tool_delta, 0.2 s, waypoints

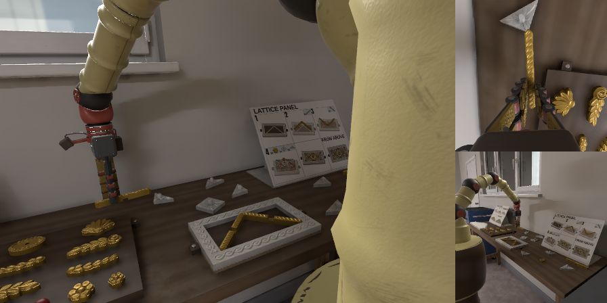R -342 292 634, -2 100 1, 56 2 -83, 13. Base. Camera 1160, -1 27 96, 100 5 0

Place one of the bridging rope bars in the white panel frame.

R532544497499501519487 B500500500
